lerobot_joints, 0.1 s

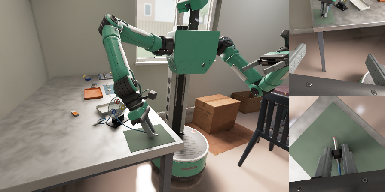R joints -66 127 27 85 -27 37 -78, 632 -414 19, 20 45 -87, 90 -43 -2, 18. L joints 45 20 -20 103 92 -92 137, 571 58 253, -6 -88 -47, -99 11 -9, 110. Torso joints 589. Camera 1099 -515 349, -93 14 -34, 15 99 1
{"right_j1.pos": -65.8, "right_j2.pos": 126.6, "right_j3.pos": 27.0, "right_j4.pos": 85.1, "right_j5.pos": -27.5, "right_j6.pos": 36.9, "right_j7.pos": -78.3, "right_grip.pos": 17, "left_j1.pos": 45.0, "left_j2.pos": 19.9, "left_j3.pos": -19.5, "left_j4.pos": 103.4, "left_j5.pos": 92.0, "left_j6.pos": -91.9, "left_j7.pos": 137.5, "left_grip.pos": 100, "t1.pos": 589.4}

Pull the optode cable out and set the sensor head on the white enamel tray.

{"right_j1.pos": -65.5, "right_j2.pos": 126.9, "right_j3.pos": 26.9, "right_j4.pos": 85.1, "right_j5.pos": -27.8, "right_j6.pos": 37.1, "right_j7.pos": -78.3, "right_grip.pos": 0, "left_j1.pos": 45.0, "left_j2.pos": 19.9, "left_j3.pos": -19.5, "left_j4.pos": 103.4, "left_j5.pos": 92.0, "left_j6.pos": -91.9, "left_j7.pos": 137.5, "left_grip.pos": 100, "t1.pos": 589.4}
